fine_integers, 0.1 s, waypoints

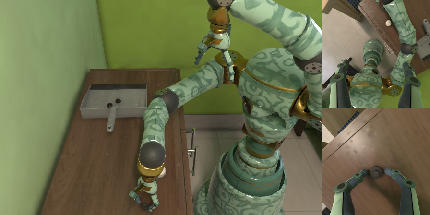R 573 -65 15, 25 5 -97, 17 -98 0, 28, tips 0 -20 96, 0 19 96. L 356 -42 366, 0 0 -100, 0 -100 0, 83, tips 0 50 96, 0 -49 97. Camera 830 263 725, -53 -54 -65, -71 71 -1
57295,-6519,1524,-30793,-2681,-4041,2786,0,-2000,9579,0,1876,9618,35594,-4214,36552,-31395,13,38,8320,0,4966,9636,0,-4934,9671

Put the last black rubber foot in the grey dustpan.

57278,-6532,1059,-30770,-2897,-4125,3388,0,-2279,9683,0,2205,9718,35559,-4257,36506,-31400,10,26,8320,0,4966,9636,0,-4934,9671
